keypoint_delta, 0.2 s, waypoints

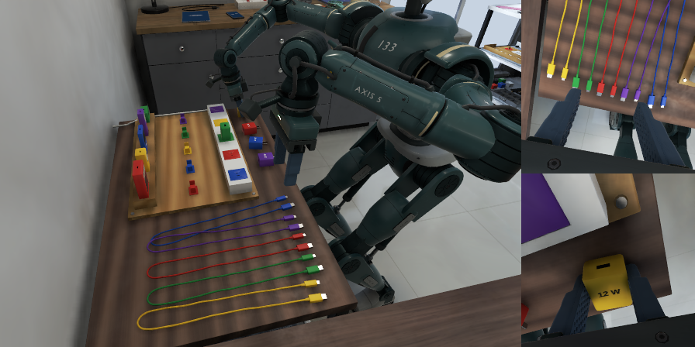R -68 608 1154, 25 97 3, -12 0 99, 37. L 45 381 499, -9 100 -2, -25 0 97, 56. Base. Camera 614, 0 62 79, 100 0 0

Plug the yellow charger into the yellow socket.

R513480499478505506479506486 B500500500
